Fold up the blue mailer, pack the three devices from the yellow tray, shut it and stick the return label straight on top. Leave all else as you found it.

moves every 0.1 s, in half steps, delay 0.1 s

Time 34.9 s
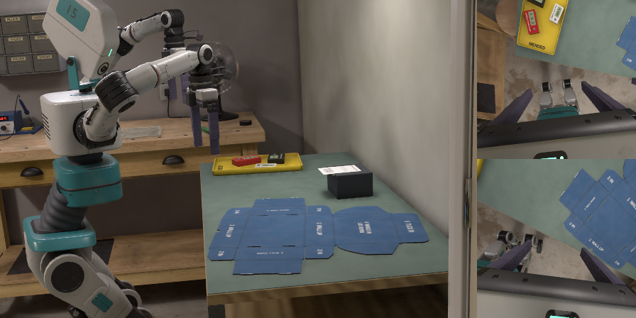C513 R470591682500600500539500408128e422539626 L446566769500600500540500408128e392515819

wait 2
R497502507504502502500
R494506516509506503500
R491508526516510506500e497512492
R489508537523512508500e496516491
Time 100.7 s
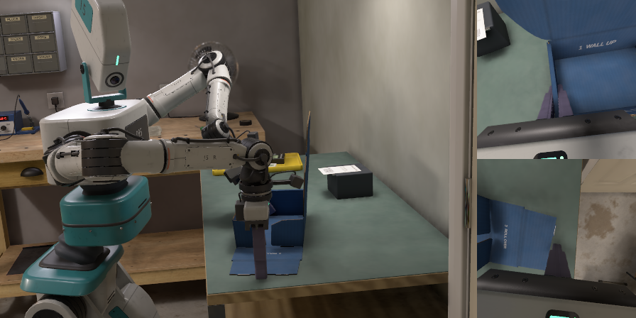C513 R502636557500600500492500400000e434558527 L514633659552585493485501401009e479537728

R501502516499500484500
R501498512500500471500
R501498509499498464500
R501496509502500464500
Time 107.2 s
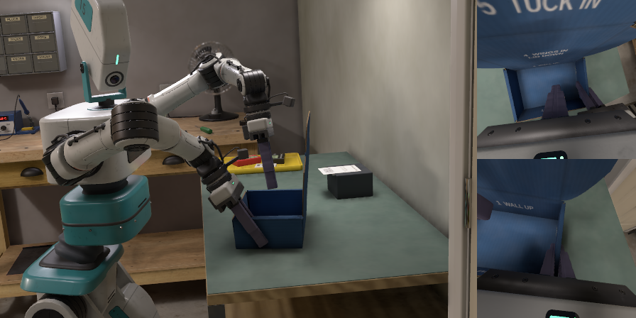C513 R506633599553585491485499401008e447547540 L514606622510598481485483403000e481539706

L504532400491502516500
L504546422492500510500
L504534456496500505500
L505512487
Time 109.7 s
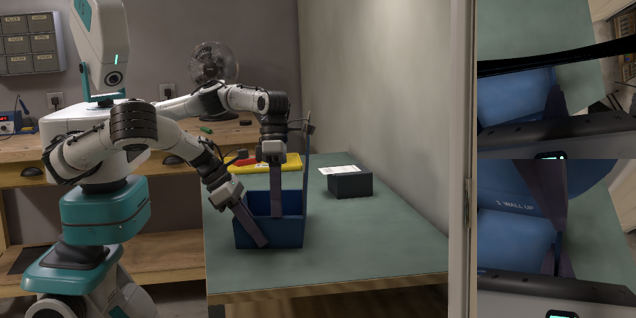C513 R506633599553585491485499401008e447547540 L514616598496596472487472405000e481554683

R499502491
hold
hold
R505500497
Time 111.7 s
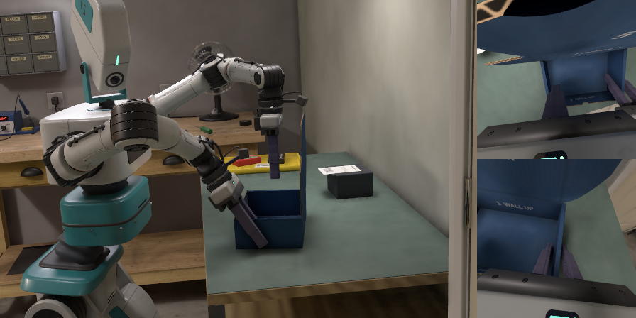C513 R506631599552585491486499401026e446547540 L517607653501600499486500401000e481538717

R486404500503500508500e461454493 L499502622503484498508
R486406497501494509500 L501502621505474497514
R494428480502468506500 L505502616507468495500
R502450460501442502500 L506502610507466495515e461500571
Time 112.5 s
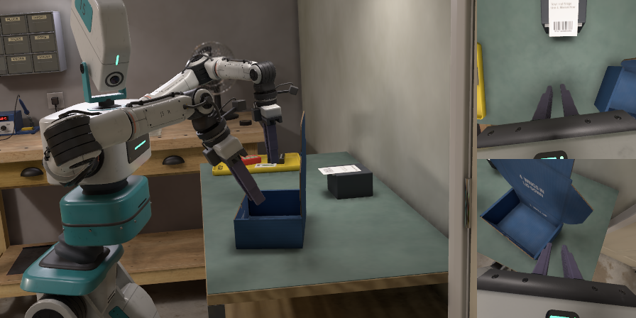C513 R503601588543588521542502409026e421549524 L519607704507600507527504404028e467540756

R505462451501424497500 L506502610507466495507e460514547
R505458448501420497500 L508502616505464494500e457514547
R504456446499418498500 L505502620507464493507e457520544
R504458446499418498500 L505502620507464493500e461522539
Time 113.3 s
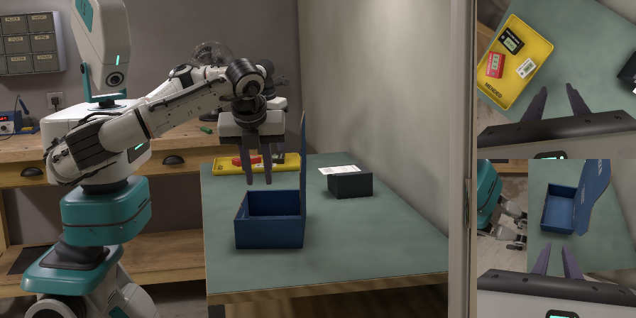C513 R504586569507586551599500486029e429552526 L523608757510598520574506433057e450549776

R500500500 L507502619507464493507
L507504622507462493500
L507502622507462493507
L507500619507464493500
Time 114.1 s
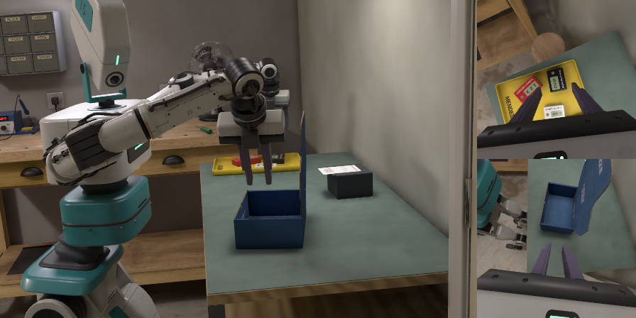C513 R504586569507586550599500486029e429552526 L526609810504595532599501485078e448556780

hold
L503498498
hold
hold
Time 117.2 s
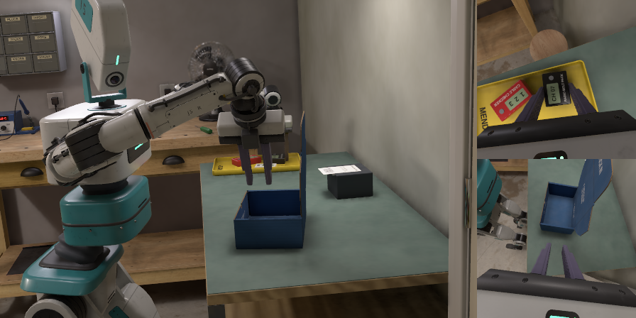C513 R504586569507586550599500486029e429552526 L527633814504594534599500488062e450564780

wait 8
L500446500
L499394496500502500500
L497386471500508500500
L495408443500516500500
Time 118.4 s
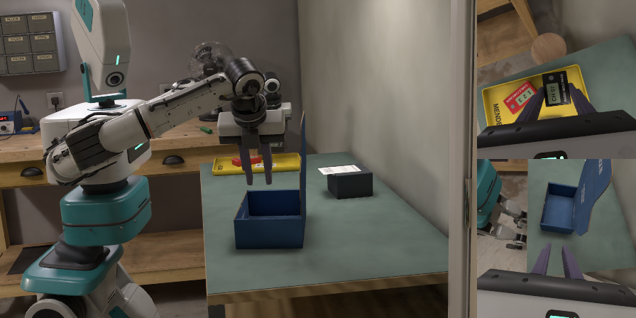C513 R504586569507586550599500486029e429552526 L527618813505594534599500486062e450561780

L493448410500526500500
L492482386500534500500
L491498378501536502500e480500509
L490500376498536501500e488492504
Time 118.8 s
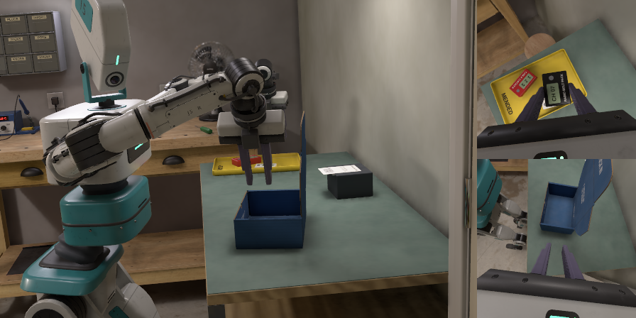C513 R504586569507586550599500486029e429552526 L525608792513594533594499465062e445560783

L490502373497538502500e496496501
L491504375497538502500e505494497
L491502375498536501500
L490502373498536501500
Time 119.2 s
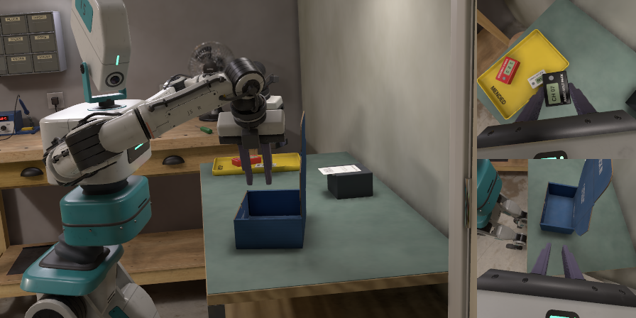C513 R504586569507586550599500486029e429552526 L523608765521594528580500440062e444559783

L490502373498538501500
L491502375498538501500
L491502375498538501500e537468469
L490502373498536501500
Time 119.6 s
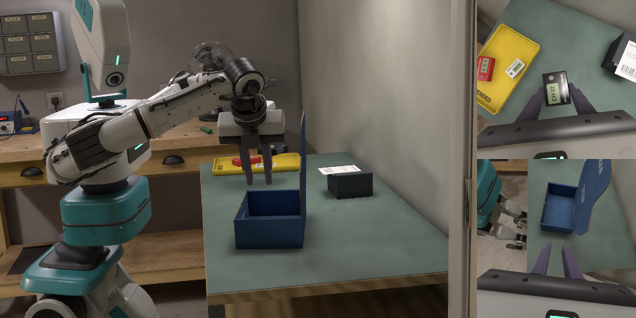C513 R504586569507586550599500486029e429552526 L520608738528594521560500420062e449555779

L490502373498536501500
L491502375498538501500
L492500376498538501500e546472451
L490500376498538501500e548472443
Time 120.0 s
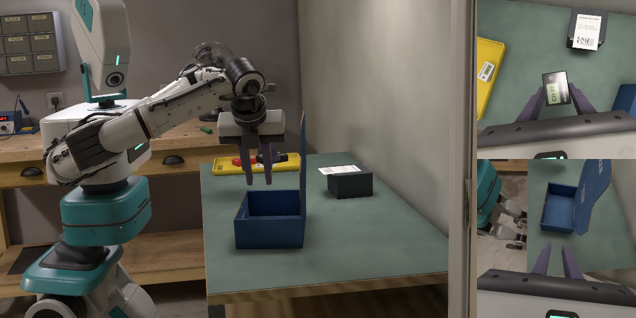C513 R504586569507586550599500486029e429552526 L517608710532594513535501407062e460548769

L490500376498536501500e548474435
L492500376497536499500e545478432
L492500376497536499500e543484429
L491500378500536500500e543488422
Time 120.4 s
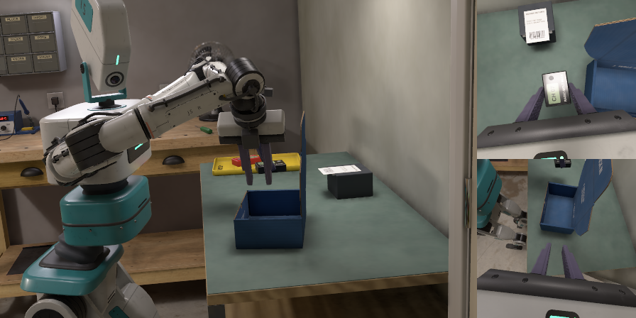C513 R504586569507586550599500486029e429552526 L515608682534594503508500400062e470542755

L491502378500530500500e538488415
L490506376497524499500e535490410
L487510380497514499500e531494401
L488512387e523496399
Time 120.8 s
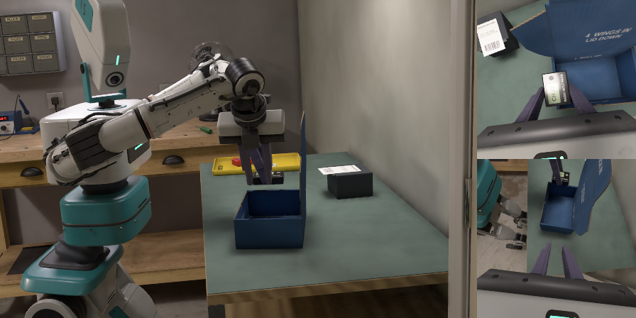C513 R504586569507586550599500486029e429552526 L512609655534594496487500401062e479539735

L491508431499502498500e512502436
Le503502483
L502498503
L502500503
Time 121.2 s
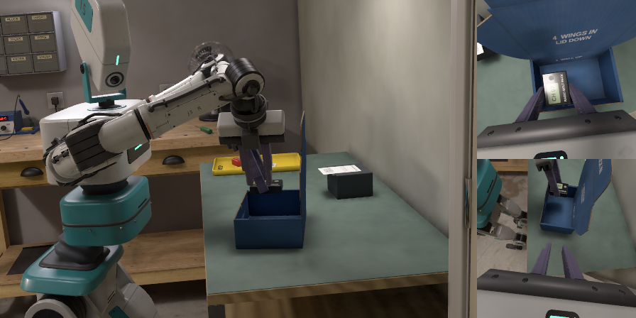C513 R504586569507586550599500486029e429552526 L510610643534594495486500401062e481539720

hold
hold
L501530502
L500562500
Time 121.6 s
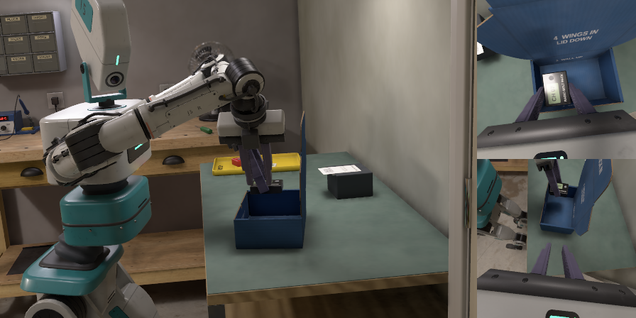C513 R504586569507586550599500486029e429552526 L510611643534594495486500401062e482539721

L500576500
L500570500
L500552500e508518494
L498534501
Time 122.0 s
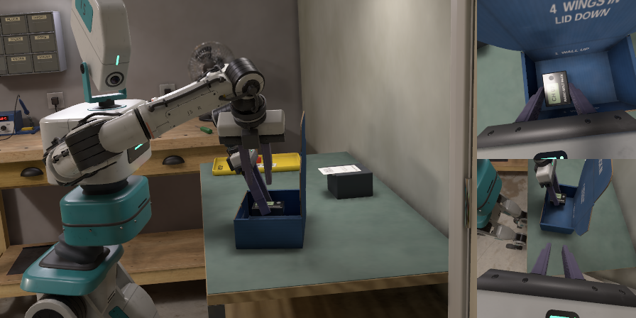C513 R504586569507586550599500486029e429552526 L510627643534594495486500401062e485546719

L498526501
L500524500500500500510
L500514500500500500507
hold
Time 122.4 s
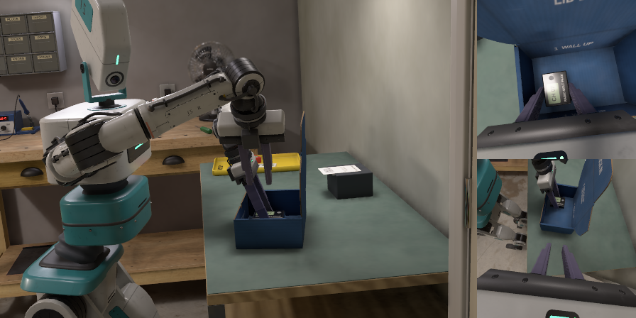C513 R504586569507586550599500486029e429552526 L510633643534594495486500401062e486549719

L500500500
hold
hold
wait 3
L500452500
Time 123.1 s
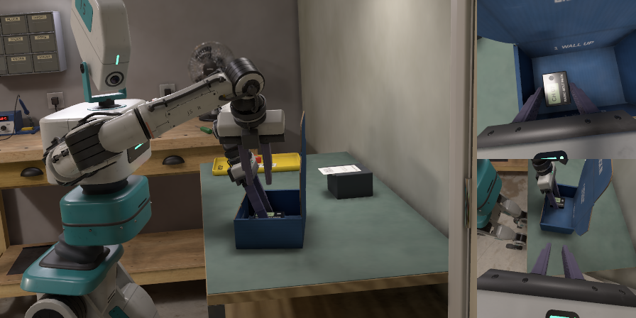C513 R504586569507586550599500486029e429552526 L510633643534594495486500401069e486549719

L500402500
L499384506e476446514
L501394519e474452523
L508432558e477476558
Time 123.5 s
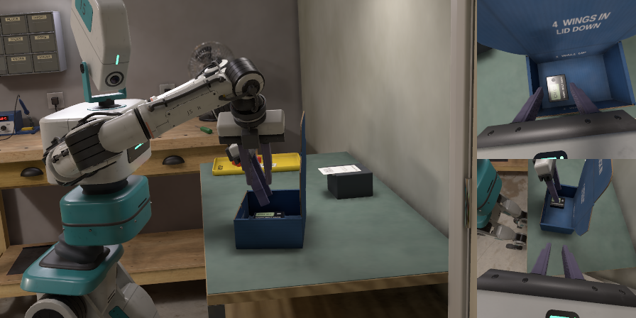C513 R504586569507586550599500486029e429552526 L510616643534594495486500401069e483541721

L511474597e476498592
L508496616499496503500e471512605
L500502619499492506500e464518603
L493502617500488507500e458520597
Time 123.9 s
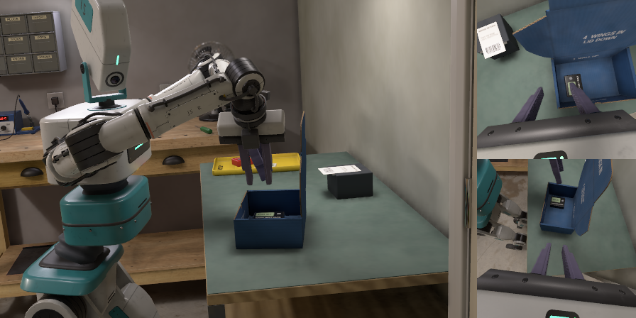C513 R504586569507586550599500486029e429552526 L512607662534594495487499401069e477539739

L489502617500488507500e452524592
L486504617501488509500e447528588
L486504617501486509500e442532581
L489504617501486509500e437534575
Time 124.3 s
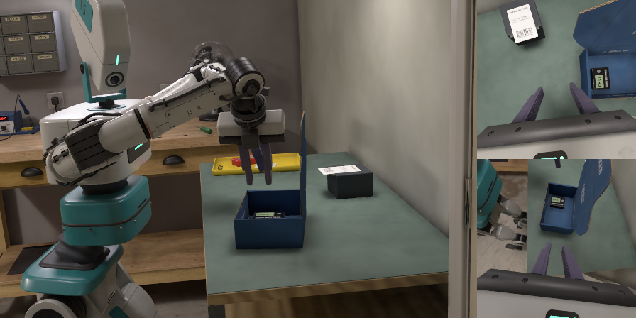C513 R504586569507586550599500486029e429552526 L510607688529596496495498400069e466545761

L489502617500486507500e435538567
L488502616500486507500e433538558
L486504617501488509500
L486504617500488510500
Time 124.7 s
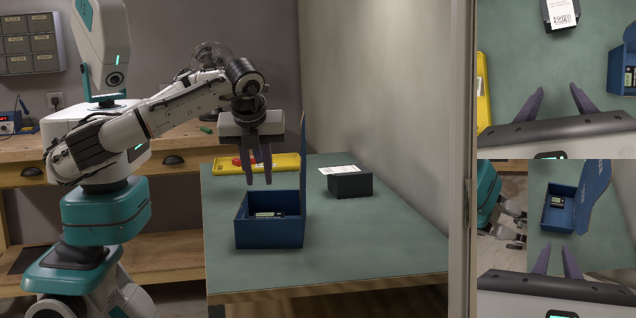C513 R504586569507586550599500486029e429552526 L508608714524597498506497400069e452554777

L489502617498486508500
L489502617500486507500
L489502617503486508500
L489502617501486509500
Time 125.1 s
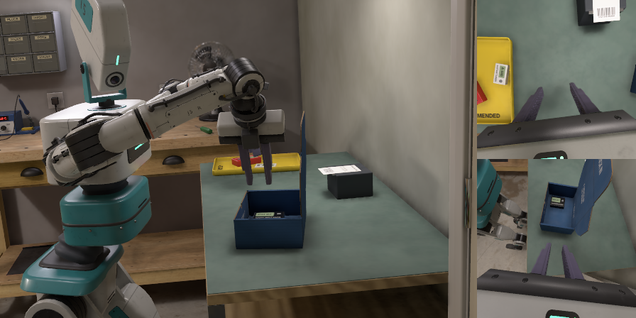C513 R504586569507586550599500486029e429552526 L506609740517598499516496401069e438564786

L489502617500488507497
L489502617500488507500
L489502617501486509500
L490502619503486508500
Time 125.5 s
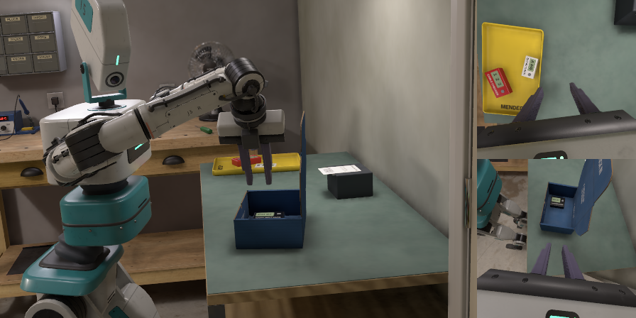C513 R504586569507586550599500486029e429552526 L503609766511599499525496403066e429570789

L490502619503486508500
L489502617500486507500
L490502616500488507500
L491502618503488508500
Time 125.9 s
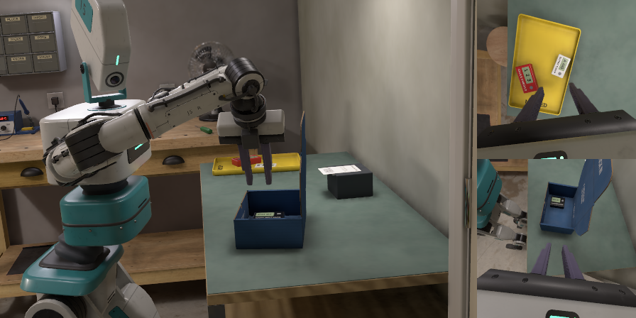C513 R504586569507586550599500486029e429552526 L501610792505600499535497406066e428571789

Re500502500 L491500611503488508500e529474492
L495500567
L502496523
hold
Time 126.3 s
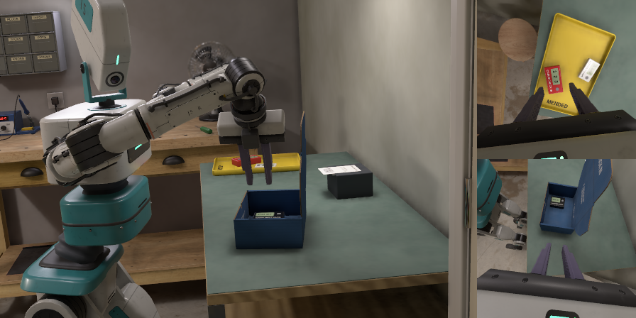C513 R505586569507586550599500486029e429553526 L499610814500600498542498409066e433567788

hold
hold
hold
hold
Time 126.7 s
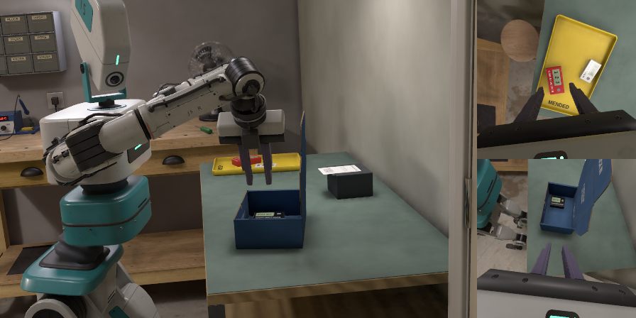C513 R504586569507586550599500486029e429553526 L499610814500600500542500409066e433567788

L503500501
hold
hold
hold
L498534501500500500503
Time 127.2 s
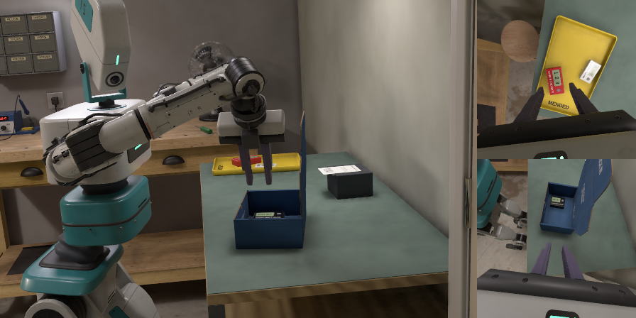C513 R504586569507586550599500486029e429553526 L499610814500600500542500409066e433567788

L499568503
L499580503
L498574501
L500556500
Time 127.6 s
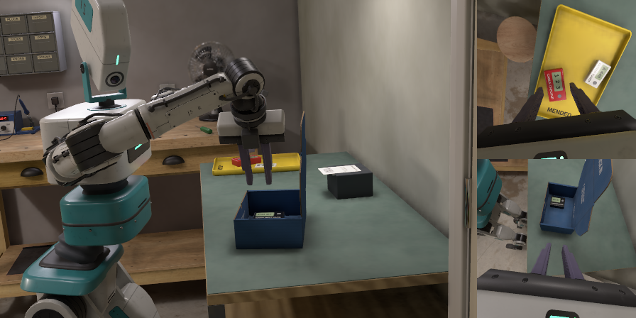C513 R504586569507586550599500486029e429553526 L499624815500600500542500409069e431570789

L501536502
L500528500
L500524500
L500514500
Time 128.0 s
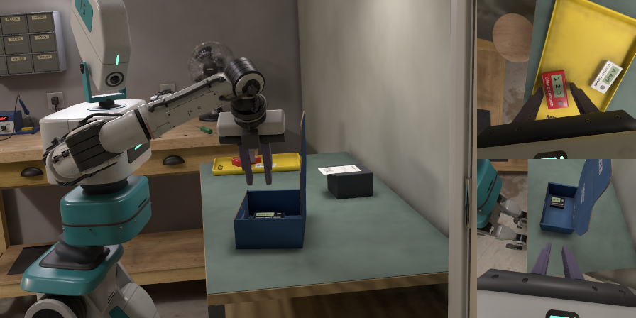C513 R504586569507586550599500486029e429553526 L499633815500600500542500409069e429572789

hold
hold
L500500500500500500496
hold
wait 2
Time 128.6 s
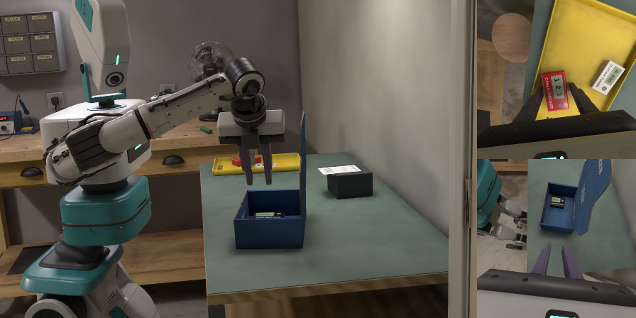C513 R504586569507586550599500486029e429553526 L499634815500600500542500409069e429572789

L500500500500500500496
hold
L500500500500500500496
hold
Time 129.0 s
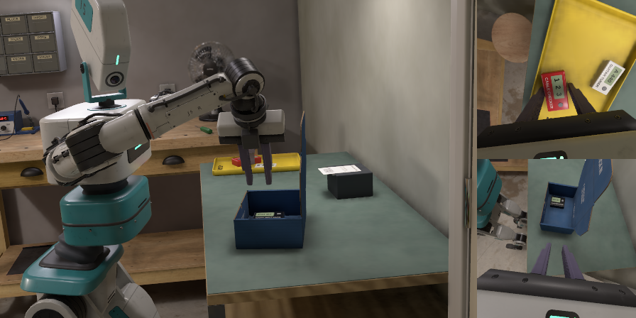C513 R504586569507586550599500486029e429553526 L499634815500600500542500409057e429572789

L500500500500500500496
hold
L500500500500500500496
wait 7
L499448498
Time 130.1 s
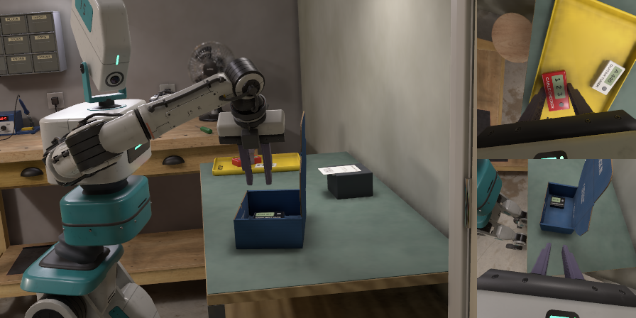C513 R504586569507586550599500486029e429553526 L499634815500600500542500409054e429572789

L499396496500502500500
L502386472500512500500
L506406442501522502500
L509444411501536502500
